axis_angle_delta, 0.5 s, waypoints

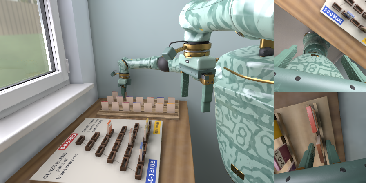R 377 -777 51, 8 -4 -100, -45 -89 0, 28. L 328 -14 275, 0 0 -100, -7 -100 0, 110. Base. Camera 611 428 466, -25 -92 -31, -96 28 -4

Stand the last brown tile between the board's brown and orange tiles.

right position: 0.0 0.0 1.2; rotation: 0.50 -0.38 -0.78 0.7; gripper: 0.0
left position: 0.0 0.0 -0.1
base: 0.0 0.0 0.0
